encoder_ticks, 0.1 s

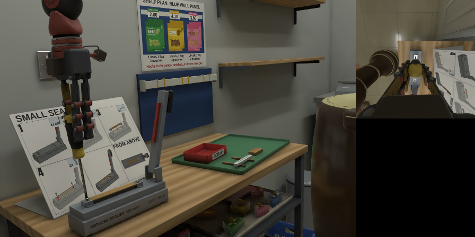R joints -52 33 25 72 0 50 -63, 449 536 240, -1 -1 -100, 91 41 -1, 30. Torso joints 354. Camera -318 636 380, 90 -41 -17, -42 -90 -5
1457,2425,2330,2870,2050,2619,1336,30,354

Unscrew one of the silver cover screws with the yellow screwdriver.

1457,2425,2332,2871,2052,2619,1012,22,354
